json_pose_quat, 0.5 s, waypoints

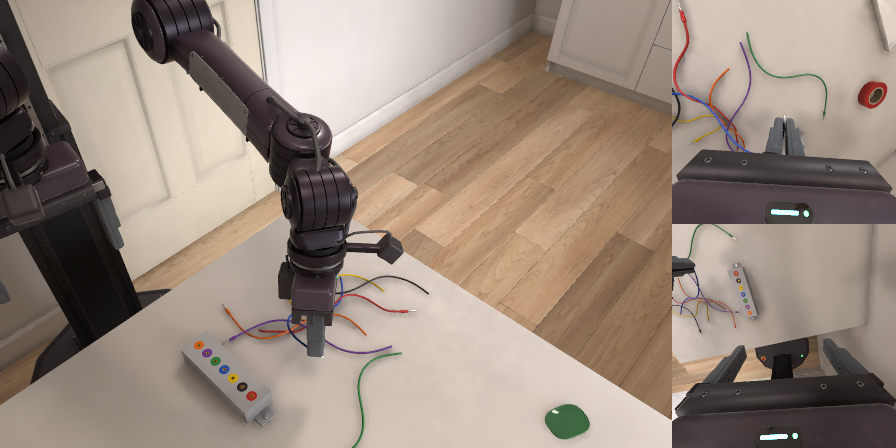R 440 -56 260, 0 0 -100, 0 -100 0, 110. L 589 162 80, 19 -20 -96, 71 -65 27, 4. Camera 942 -73 697, -57 44 -69, 62 78 -1
{"right": {"position": [0.440, -0.056, 0.260], "rotation": [0.001, 1.000, 0.000, -0.001], "gripper": 0.110}, "left": {"position": [0.589, 0.162, 0.080], "rotation": [0.129, 0.906, 0.400, 0.047], "gripper": 0.004}}

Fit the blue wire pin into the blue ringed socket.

{"right": {"rotation": [0.001, 1.000, 0.000, 0.000]}, "left": {"position": [0.553, 0.123, 0.076], "rotation": [0.228, 0.797, 0.540, -0.142], "gripper": 0.000}}
